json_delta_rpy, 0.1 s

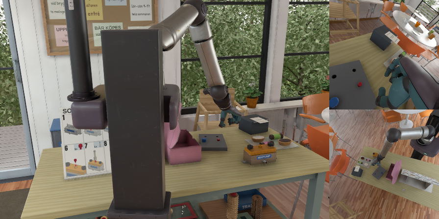R 521 -324 105, 11 10 -99, 65 -76 0, 17, tips 17 24 107, 17 67 108, 7 43 74, -10 40 66, -21 39 60. Base. Camera -823 -139 589, 96 8 -28, 8 -100 -2

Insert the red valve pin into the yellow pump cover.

{"arm": {"position": {"x": 5.8, "y": 7.5, "z": -14.3}, "rotation": {"roll": -1.9, "pitch": 1.2, "yaw": 2.3}, "grip": 0.14, "thumb": {"thumb_x": 0.0, "thumb_y": 4.3, "thumb_z": -1.0}, "index": {"index_x": 1.0, "index_y": -3.2, "index_z": -1.0}, "middle": {"middle_x": 0.0, "middle_y": -0.2, "middle_z": -1.2}}}
